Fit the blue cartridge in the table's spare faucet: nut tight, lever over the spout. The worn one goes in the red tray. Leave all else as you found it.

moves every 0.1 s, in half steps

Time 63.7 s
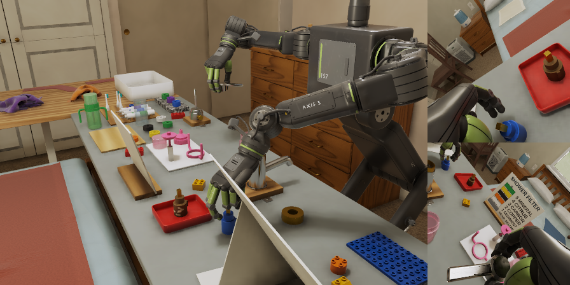C522 R503581582500600500433500426030t516523624i524568625m507568625r490543556l478542550e531550674 L503621446500600500583500556044t516483624i524424625m507423625r490460566l479461560e595548446

L503522500e494508502
L503512500e498500501
Le498498501
hold
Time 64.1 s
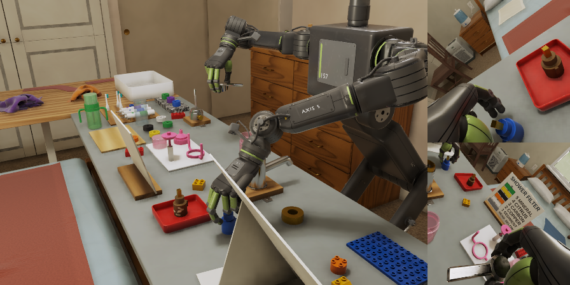C522 R503581582500600500433500426030t516523624i524568625m507568625r490543556l478542550e531550674 L503623446500600500583500556044t516483624i524424625m507423625r490460566l479461560e594549446

hold
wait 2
Lt499495500i500505500m500504500
hold
Li500505500m500504500
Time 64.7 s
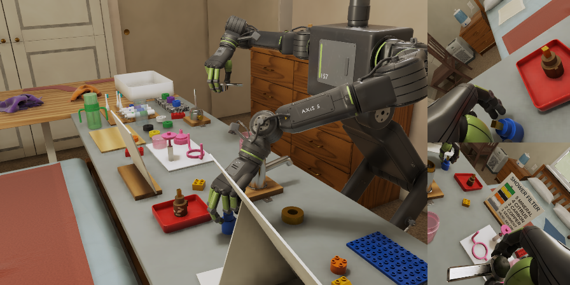C522 R503581582500600500433500426030t516523624i524568625m507568625r490543556l478542550e531550674 L503623447500600500583500556036t515479624i524428625m507427625r490460566l479461560e594549446

Lt500496500i500505500m500504500
Li500505500m500504500
Lt500497500i500505500m500504500
Lt500497500i500505500m500504500
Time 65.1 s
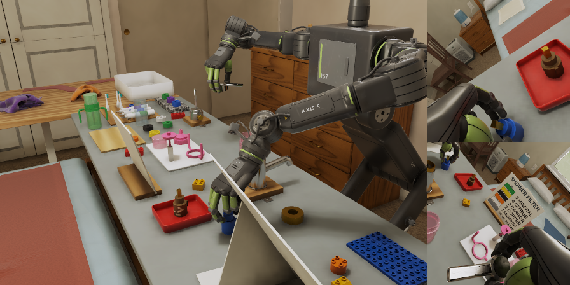C522 R503581582500600500433500426030t516523624i524568625m507568625r490543556l478542550e531550674 L503623447500600500583500556028t515476624i524434625m507431625r490460566l479461560e594549446

Lt500497500i500505500m500504500
Lt500496500i500505500m500504500
Lt500496500i500505500m500504500
Lt500496500i499506500m500504500
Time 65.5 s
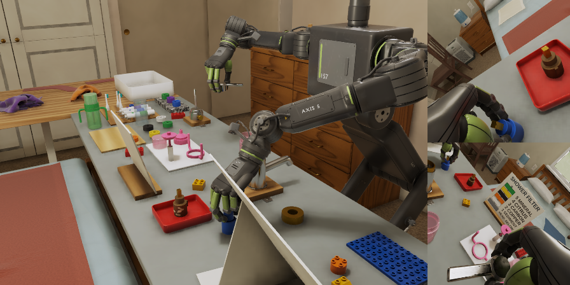C522 R503581582500600500433500426030t516523624i524568625m507568625r490543556l478542550e531550674 L503623447500600500583500556020t515473624i524439626m507436625r490460566l479461560e594549446

Lt500501500i499501499m500504500
Li499500499m500504500
Lm500504500
Lm500502500
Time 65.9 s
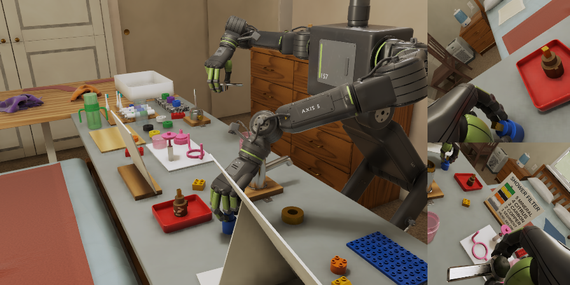C522 R503581582500600500433500426030t516523624i524568625m507568625r490543556l478542550e531550674 L503623446500600500583500556020t515474624i523439625m507440625r490460566l479461560e594549446

Lt501488498i500504499m500503499r500500499l500500499
Lt502480495i499508498m499505497r500500497l501500497
Lt501486497i499505499m499503498
L502494499t501487496i499507498m499505497r500500497l501499497
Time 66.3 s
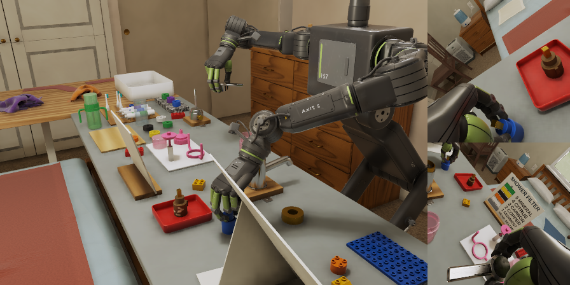C522 R503581582500600500433500426030t516523624i524568625m507568625r490543556l478542550e531550674 L503623447500600500583500556017t515471624i524439626m506440625r490460563l479461557e594549446

L503482500t501485496i498509497m500507497r500500497l501499497
L504456505500496500500t501484495i498510496
L506426508500492500500t501483495i498511496m500508497r500500497l500500498
L507402512500490500500r500500497l500500498
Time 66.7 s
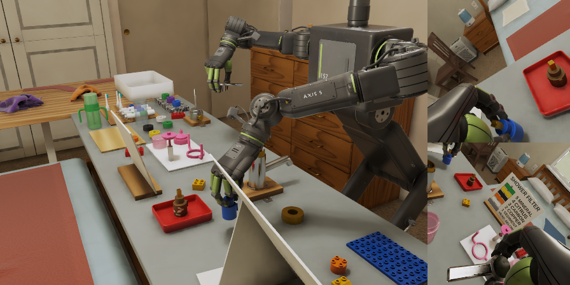C522 R503581582500600500433500426030t516523624i524568625m507568625r490543556l478542550e531550674 L504610447499600500580500559016t515471624i524439625m506440625r491460560l479460554e596545446

L510388515500486500500t502480494i498512496m500509496l500500498e508446504
L515388529500484500500t502478493i498513496m500510496r499499498l500499498e505440509
L524402550499482498500t503475491i498514495m500511495e504442512
L535432574499478498500r500499498l500499499e498452514
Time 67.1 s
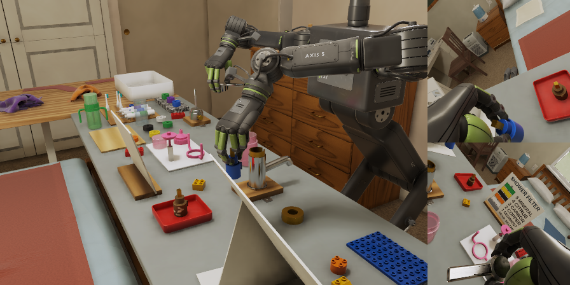C522 R504581582500600500433500426030t516523624i524568625m507568625r490543556l478542550e531550674 L507588456499600500572501569015t514470624i525440625m507440625r490459558l479459552e598533447

L546466596500476500500r500499499l500499499e488464517
L553490609502476499500e476474521
L555498612502476499500e467474529
Ri497487497m499487496 L552504604500476500500r500499499e459476535
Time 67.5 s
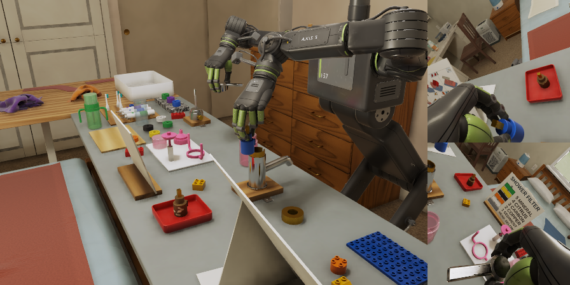C522 R503581582500600500433500426030t516523624i524568625m507568625r490543556l478542550e531550674 L518585479499600500558501581015t514470624i525440625m507440625r490459557l478459551e594526451

L547512595499478498500e453484537
L537516576502482499500e459492532
L524518550502486499500e469496525
L514514524
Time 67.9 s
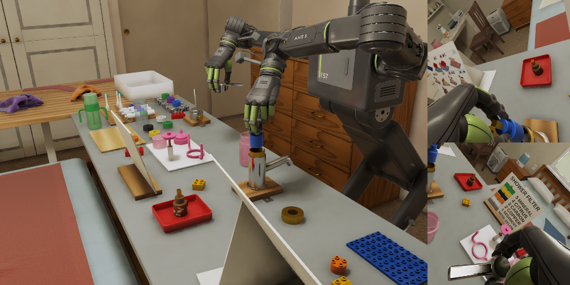C522 R503581582500600500433500426030t515524624i523569625m506568626r490543556l478542550e531550674 L525587493499600499548501588015t514470624i525440625m507440625r490458556l478459551e586524458

L507508509
hold
hold
hold
L503504500500498503500
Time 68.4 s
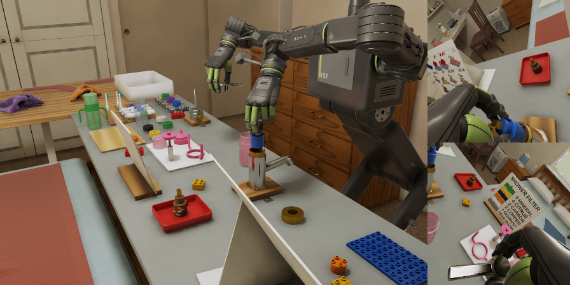C522 R503581582500600500433500426030t515524624i523569625m506568626r490543556l478542550e531550674 L525588494500600500548500588015t514470624i525440625m507440625r490458556l478459551e585524459

L504506502498498504500
L506512501498498504500
L506516501498498504500t504476492i496514495r499499500
L504520499
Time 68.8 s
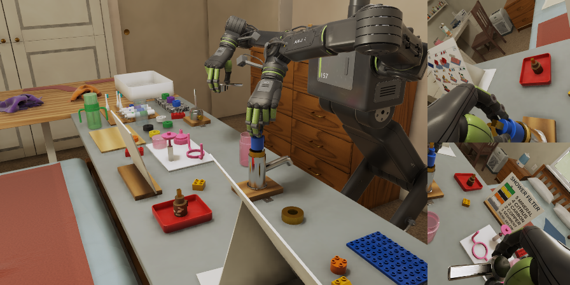C522 R503581582500600500433500426030t515524624i523569625m506568626r490543556l478542550e531550674 L525590494497600498546503589015t514470624i525440625m507440625r490458556l478459551e584525459

L502520499
hold
L503504500
hold
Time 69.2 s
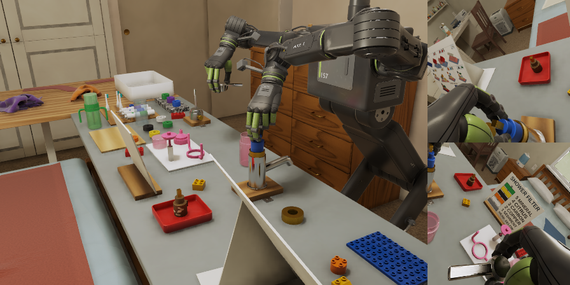C522 R503581582500600500433500426030t515524624i523569625m506568626r490543556l478542550e531550674 L525592494497600498546503589015t515470624i524439626m507440625r490457556l478459551e583526459

hold
L502508499
L502516499
L503520500
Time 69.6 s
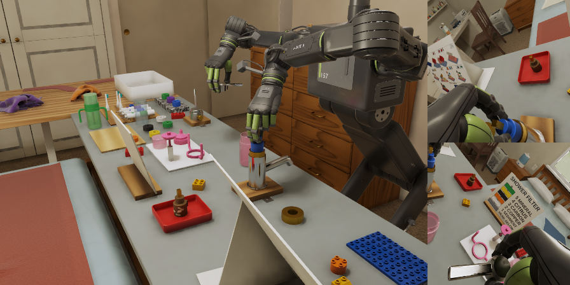C522 R503581582500600500433500426030t515524624i523569625m506568626r490543556l478542550e531550674 L525594494497600498546503589016t515470624i524439626m507440625r490457556l478459551e583527459

L504520499
L504524499
L504530499
L503530500
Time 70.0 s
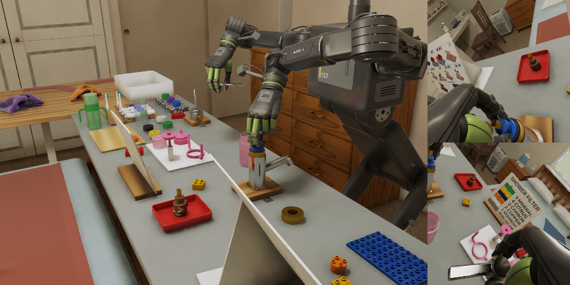C522 R504581582500600500433499426030t515524624i523569625m506568626r490543556l478542550e531550674 L525597494496600498546504589015t515470624i524439625m507440625r490457556l478459551e582529459

L504530499
hold
Lt503475491i498513495
Rt501527491m500487495
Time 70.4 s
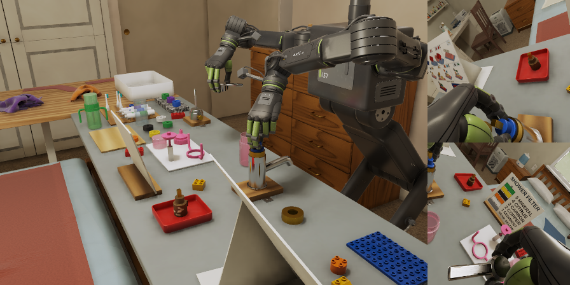C522 R504581582499600500433499426030t515524624i523569625m506568626r490543556l478542550e531550674 L525598494496600498546504589015t515470624i524440625m507440625r490457556l478459551e582530459

hold
Lt502481494i498510497m499508497
L503510500t501494498i499503499m500503499
L503504500t500501500i500499500m500499500
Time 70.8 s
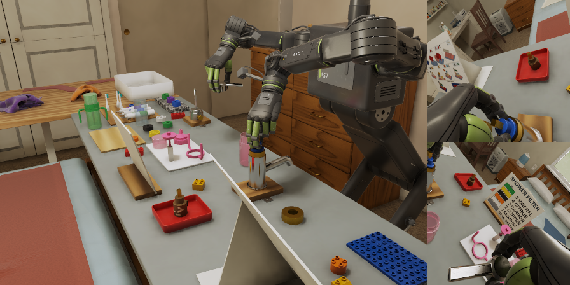C522 R504581582500600500433500426030t515524624i523569625m506568626r490543556l478542550e531550674 L525598494496600498546504589016t515471624i524438626m506440625r490457556l478459551e582530459

L503502500t500504500i500497500m500497500
L503500500500500500500t500505500i500495500m500495500
L503490500t500516500i500482500m500481500r500501502l500501501e504486502
L505474496502498499500t500522500i500475500m500472500r500502506l500502505e510478503
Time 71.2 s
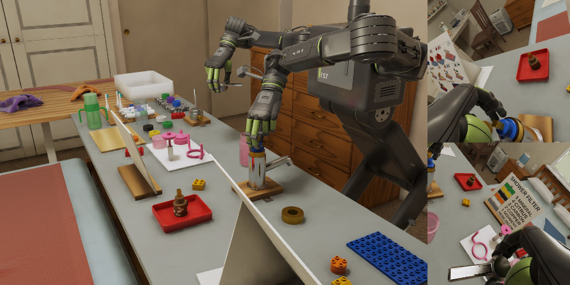C522 R503581582500600500433500426030t515524624i523569625m506568626r490543556l478542550e531550674 L525596494497600498546503589038t515481624i524427626m507428625r490458557l478459552e582529459

L512450483502494496500t500517500i500480500m500479500r500501504l500501504
L519438462503488495500i500490499m500490500r500501503l501501503
L535460431502478496500r500500502l501500502
L547490404502470499500
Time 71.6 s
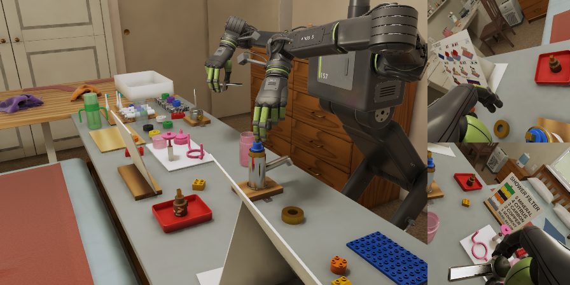C522 R503581582500600500433499426030t515524624i523569625m506568626r490543556l478542550e531550674 L531587483500600500534500594066t515494624i524412625m507412625r490459562l478461556e590524455

L553508392500466500500r500500502l500500502e571508454
L554518394500464500500r500500502l500500502e566514461
L549540408500464500500r500500502e552528466
L540566422500466500500r500500502l501500502e534536476
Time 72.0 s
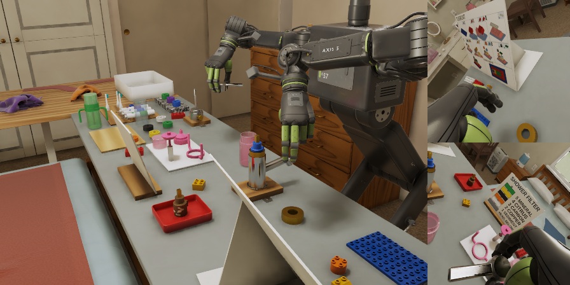C522 R504581582500600500433500426030t515524624i523569625m506568626r490543556l478542550e531550674 L541593462500600501508499600067t515494624i524412625m507412625r490459564l478461558e604529446

L524594453499474498500e504540486
L509610483497482500500e475548497
L502608499498486501500r500501501e466548502
L501594502500488500500e472540504
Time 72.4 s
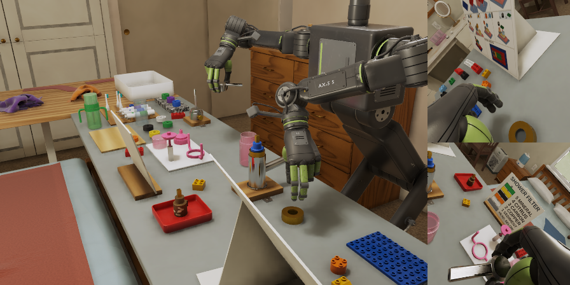C522 R503581582500600500433500426030t515524624i523569625m506568626r490543556l478542550e531550674 L543615457500600500494500600067t515494624i524412625m507412625r490459566l479461559e601539444

L502566503500492500500
L504540502498496501500
L501516502500498503500
hold
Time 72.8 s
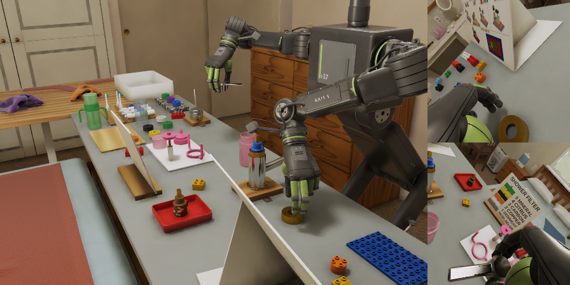C522 R504581582499600500433500426030t515524624i523569625m506568626r490543556l478542550e531550674 L543623458499600500491500600067t515494624i524412625m507412625r490460566l479461559e598544445

hold
L502502499
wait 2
L503508500
L503518500
